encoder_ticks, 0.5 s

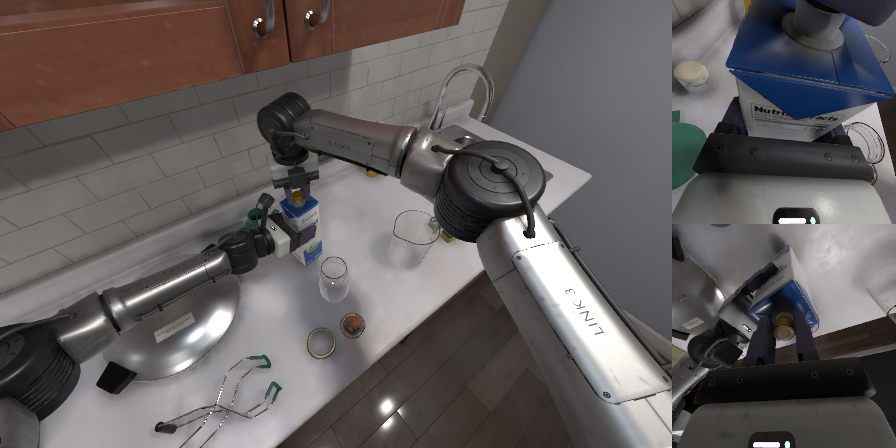R joints 101 8 -101 56 -76 88 -139, 656 -44 273, 1 0 -100, 9 -100 0, 26. L joints 79 24 -100 80 10 3 71, 656 -42 167, 46 -85 -26, -88 -48 1, 67. Torso joints 514. Base. Head -15 50. Camera 234 -20 665, 62 -17 -77, -26 -97 0
3200,2144,902,2684,1185,3054,471,26,2946,2315,910,2962,2167,2077,2859,67,514,0,0,2048,1875,2620

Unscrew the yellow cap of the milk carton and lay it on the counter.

3239,2234,905,2835,1192,3070,567,18,2946,2318,913,2961,2166,2080,2858,64,514,0,0,2048,1875,2620
